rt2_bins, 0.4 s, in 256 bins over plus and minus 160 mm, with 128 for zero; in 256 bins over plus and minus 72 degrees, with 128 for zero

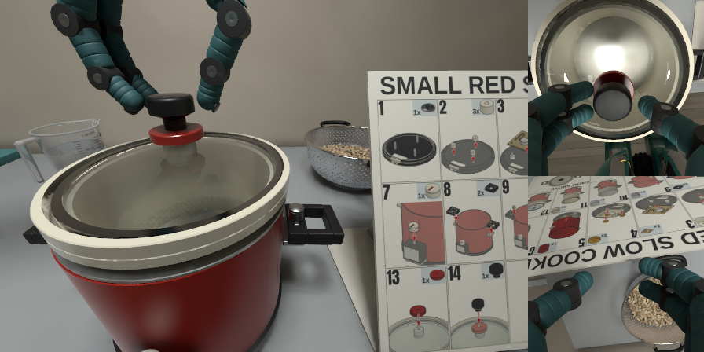R 437 -373 302, 0 0 -100, 11 99 0, 40, tips 0 -29 146, 12 28 147, -12 28 146. L 378 54 254, -1 0 -100, -16 -99 0, 39, tips 0 29 145, 12 -27 147, -12 -28 146. Base. Head -4 29. Camera 199 -6 272, 87 -6 -48, -7 -100 0

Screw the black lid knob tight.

0 128 128 128 128 128 128 173 128 128 128 128 128 128 128 128 128 129 129 128 129 128 204 176 128 128 128 128 128 128 128 128 128 128 128 128 128 128
